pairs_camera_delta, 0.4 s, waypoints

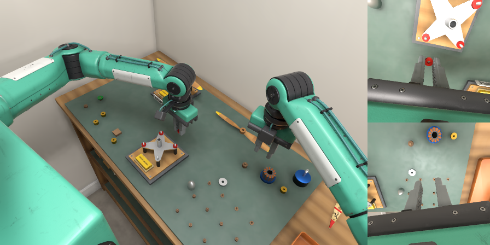R 215 75 682, -2 67 74, 78 47 -41, 25. L -13 23 847, -1 67 75, -69 -55 47, 15. Base. Camera 769, 1 -67 -74

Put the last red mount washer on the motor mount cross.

R: position x=+0 y=+0 z=+0 rotation rx=+0.0 ry=+0.1 rz=-0.1 | L: position x=-63 y=+50 z=-53 rotation rx=-0.2 ry=-0.8 rz=-0.1 grip=-14 | base forward=+0 left=+0 turn_left=+0.0
